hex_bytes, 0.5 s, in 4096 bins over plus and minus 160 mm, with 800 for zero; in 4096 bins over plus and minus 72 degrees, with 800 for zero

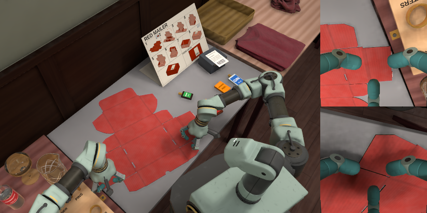R 146 1154 639, -19 97 -12, -82 -22 -52, 38, tips 0 -29 132, 23 13 132, -23 13 132. L -203 1032 403, 5 100 3, -58 5 -81, 38, tips 0 29 132, 23 -13 131, -23 -13 131. Base. Camera 1185, 0 81 59, 100 0 0

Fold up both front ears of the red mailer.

80380180A800800800B148007F180780080080080080080084861DB83892824957B09800800800800800800800800800800800800
